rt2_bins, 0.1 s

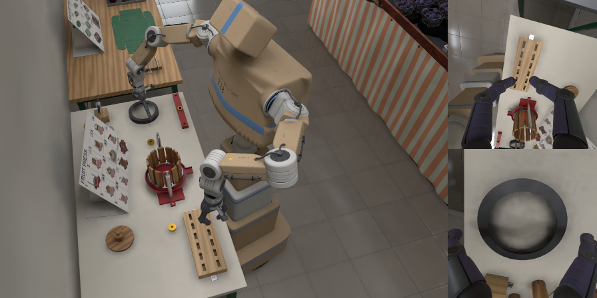R 291 -579 35, -1 0 -100, -1 100 0, 126, tips 0 -101 127, 0 102 129. L 377 351 311, 0 0 -100, 100 1 0, 24, tips 0 20 146, 0 -20 147. Base. Camera 713 952 1537, -34 -54 -77, -86 52 1

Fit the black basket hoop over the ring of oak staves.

0 128 128 123 128 128 128 0 128 128 128 128 128 128 128 128 128 128 128 128 207 128 128 128 128 128 128 128 128 128
